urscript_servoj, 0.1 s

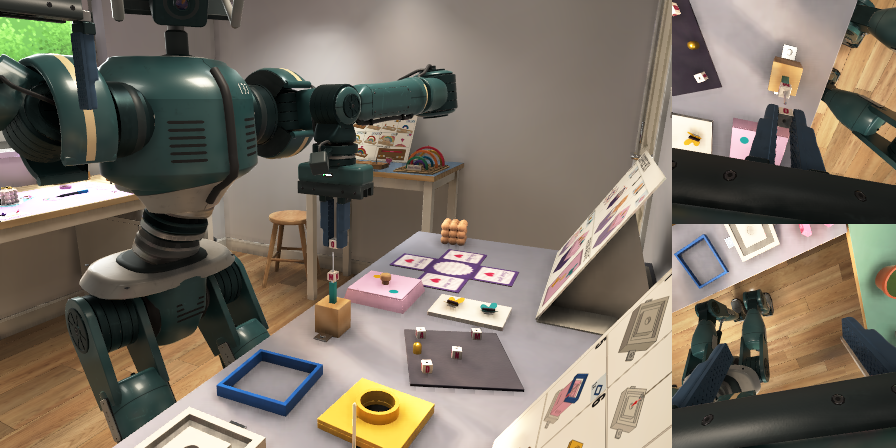R joints 22 128 11 122 -41 98 -149, 254 -330 1195, 0 0 -100, 0 -100 0, 110. L joints 99 31 -94 127 -84 86 15, 317 69 976, 1 0 -100, -99 -17 -1, 14. Torso joints 386. Base. Camera 780 -523 1199, -59 76 -26, 79 62 0
servoj([0.3894, 2.2257, 0.1937, 2.1223, -0.7122, 1.7136, -2.5940]) # right
rq_move(0) # right
servoj([1.7242, 0.5346, -1.6359, 2.2089, -1.4646, 1.4991, 0.2625]) # left
rq_move(224) # left
set_torso([0.386])
set_base([0.000, 0.000, 0.0000])

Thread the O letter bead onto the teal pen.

servoj([1.7194, 0.5204, -1.6389, 2.1966, -1.4707, 1.4966, 0.2641]) # left
rq_move(233) # left
set_base([0.000, 0.000, 0.0001])
